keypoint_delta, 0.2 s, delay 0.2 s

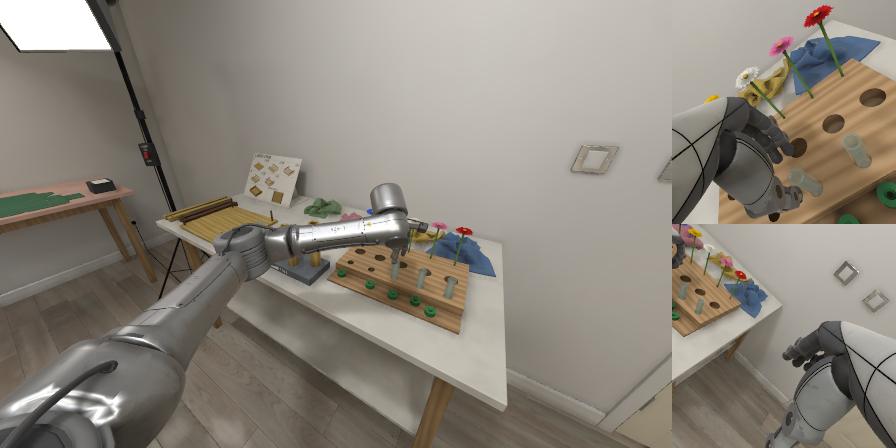R 483 150 107, 0 100 0, 36 0 93, 104, tips 9 -10 133, 25 112 135, 7 113 135, -11 113 131. L 189 397 570, 0 100 0, -51 0 -86, 35, tips 14 -25 134, 26 -76 135, 7 -77 135, -11 -44 71. Base. Head 21 27. Camera 521, 0 45 89, 100 0 0

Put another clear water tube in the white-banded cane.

R500500500500500500500500500 L499530499509500513494500487t502491500i500507500m500507500r500500500 B500500500
